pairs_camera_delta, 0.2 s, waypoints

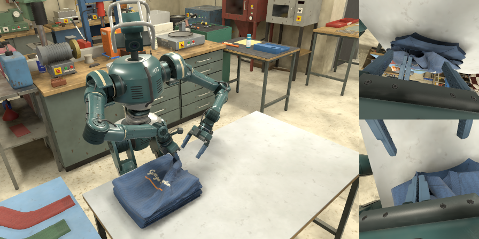R -17 188 1414, 37 68 64, 60 35 -72, 3. L 55 157 1421, -54 84 -3, 61 36 -71, 109. Base. Camera 1724, -4 -88 -48

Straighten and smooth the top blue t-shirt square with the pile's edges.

R: position x=+0 y=+0 z=+0 rotation rx=+0.1 ry=+0.0 rz=+0.0 grip=-2 | L: position x=+15 y=+14 z=-20 rotation rx=+0.3 ry=-0.2 rz=-0.7
